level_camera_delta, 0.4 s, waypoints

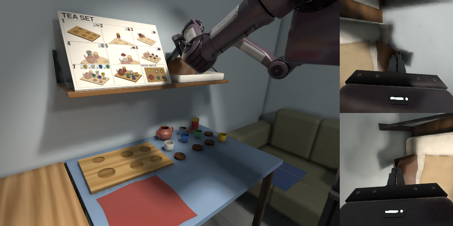R 167 14 1204, -47 64 60, 40 77 -50, 2. L 16 24 1086, -48 64 60, -40 -77 51, 3. Base. Camera 502, 1 31 95, 100 -5 0

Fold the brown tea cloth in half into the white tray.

R515518481498500499498 L514518482499500498497 B500500500
